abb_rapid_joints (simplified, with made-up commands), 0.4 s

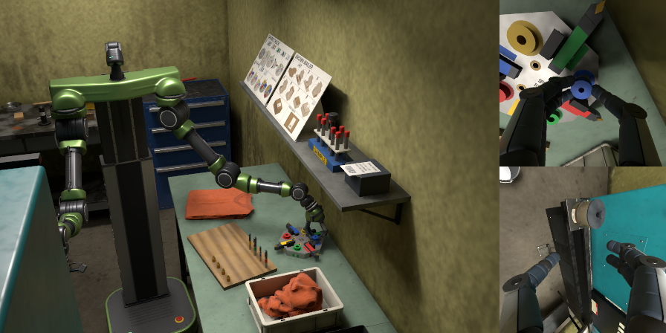R joints 10 42 73 0 -113 -5, 777 -341 250, 67 -7 -74, 74 -7 67, 70, tips 0 -44 146, 12 43 147, -12 43 147. L joints 53 36 54 14 -46 160, 514 751 65, 7 6 -100, 78 62 9, 22, tips 0 20 145, 12 -19 146, -12 -20 147. Torso joints 680. Base. Camera 2133 -184 1386, -83 31 -46, 36 93 -1
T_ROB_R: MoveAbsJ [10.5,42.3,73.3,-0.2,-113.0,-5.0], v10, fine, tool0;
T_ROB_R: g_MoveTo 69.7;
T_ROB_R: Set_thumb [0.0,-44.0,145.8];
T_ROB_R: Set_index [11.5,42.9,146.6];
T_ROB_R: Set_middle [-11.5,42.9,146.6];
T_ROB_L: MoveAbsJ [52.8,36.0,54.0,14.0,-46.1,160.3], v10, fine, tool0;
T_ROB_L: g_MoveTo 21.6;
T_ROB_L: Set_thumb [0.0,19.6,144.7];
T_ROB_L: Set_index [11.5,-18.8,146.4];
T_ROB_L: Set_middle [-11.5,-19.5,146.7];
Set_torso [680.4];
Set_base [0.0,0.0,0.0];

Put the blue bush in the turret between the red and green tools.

T_ROB_R: MoveAbsJ [10.5,42.3,73.4,-0.2,-113.0,-5.0], v10, fine, tool0;
T_ROB_R: g_MoveTo 70.3;
T_ROB_R: Set_thumb [0.0,-45.0,145.8];
T_ROB_R: Set_index [11.5,43.5,146.7];
T_ROB_R: Set_middle [-11.5,43.5,146.7];
T_ROB_L: MoveAbsJ [52.0,44.3,39.4,11.5,-46.4,161.7], v150, fine, tool0;
T_ROB_L: g_MoveTo 6.9;
T_ROB_L: Set_thumb [0.0,-0.3,136.6];
T_ROB_L: Set_index [11.5,-2.6,140.6];
T_ROB_L: Set_middle [-11.5,-1.4,139.8];
Set_base [-0.1,-0.1,0.0];
